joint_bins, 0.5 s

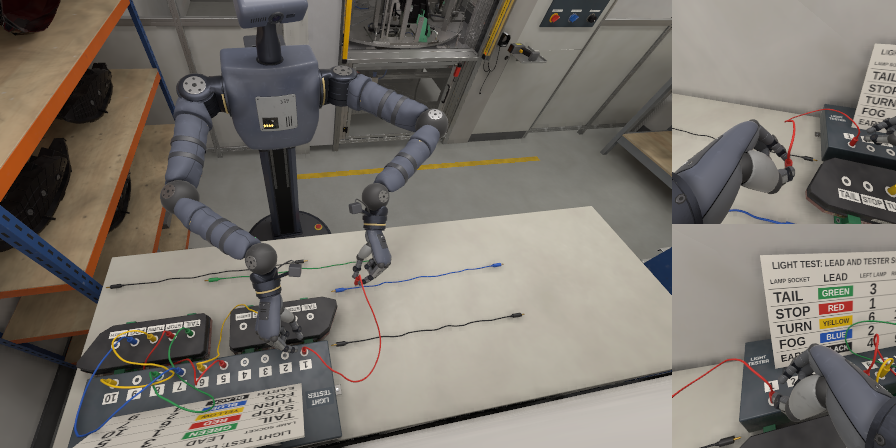R joints 69 17 -68 63 29 -55 98, 779 -68 150, 35 49 -80, 83 -56 2, 6, tips 15 32 124, 16 62 126, 7 43 67, -10 40 60, -22 40 55. L joints 90 43 -101 98 44 -46 115, 664 126 181, 25 -55 -79, -91 -42 0, 1, tips 15 -36 124, 16 -59 126, 6 -45 63, -10 -43 56, -22 -41 51. Torso joints 741. Base. Camera 998 -73 908, -57 20 -79, 26 96 6

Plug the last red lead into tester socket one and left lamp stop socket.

153 135 123 147 150 84 96 15 128 128 128 128 128 128 127 129 131 128 128 129 128 128 131 120 72 133 103 114 105 155 0 128 128 128 128 128 128 128 128 128 128 128 128 128 128 128 130 128 128 128
